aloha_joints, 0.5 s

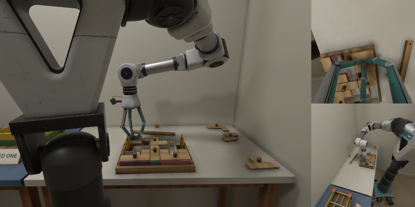R joints 68 55 -92 122 -112 81 -55, 344 -173 66, 0 -2 -100, 55 -83 2, 8, tips 0 -8 199, 10 6 199, -9 6 199. Torso joints 498. Base. Camera -301 -80 382, 93 -29 -24, -30 -95 -1
[1.187, 0.963, -1.606, 2.122, -1.958, 1.415, -0.955, 0.05, 0.000, -0.008, 0.199, 0.010, 0.006, 0.199, -0.009, 0.006, 0.199, 0.498, 0.000, 0.000, 0.000]

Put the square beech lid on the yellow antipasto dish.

[1.174, 0.957, -1.613, 2.114, -1.980, 1.405, -0.952, 0.04, 0.000, 0.004, 0.194, -0.012, -0.004, 0.190, 0.013, -0.003, 0.190, 0.498, 0.000, 0.000, 0.000]
